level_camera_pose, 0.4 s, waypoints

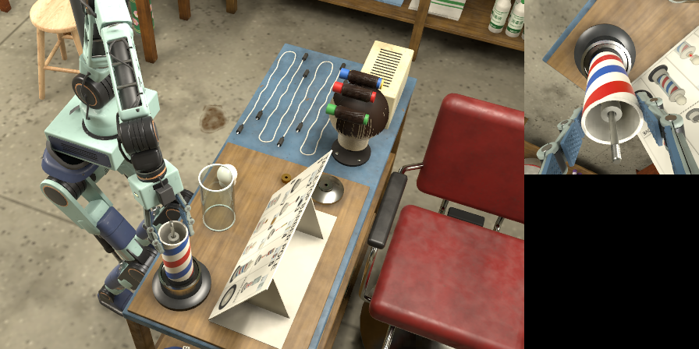R -190 1209 806, 17 96 -22, 80 0 60, 67. Base. Camera 1446, 1 77 63, 100 -1 0
R452802451517596478580500560067 B500500500

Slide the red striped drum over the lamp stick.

R453804451517596478580500560063
